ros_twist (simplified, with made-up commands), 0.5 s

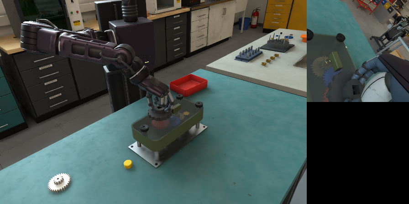R 471 -54 143, 0 0 -100, 55 83 0, 30, tips 13 16 105, 20 59 105, 5 60 105, -8 34 54, -18 33 49. Camera 1030 -274 518, -81 29 -51, 37 93 -6

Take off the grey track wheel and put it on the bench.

twist: {linear: {x: 0.060, y: 0.053, z: 0.058}, angular: {x: 0.00, y: 0.00, z: 0.00}}
gripper: {position: 0.015}
thumb: {thumb_x: -0.002, thumb_y: -0.002, thumb_z: 0.000}
index: {index_x: 0.000, index_y: 0.000, index_z: 0.000}
middle: {middle_x: 0.000, middle_y: -0.003, middle_z: 0.000}
ring: {ring_x: 0.000, ring_y: 0.000, ring_z: -0.002}
little: {little_x: -0.001, little_y: 0.000, little_z: -0.005}
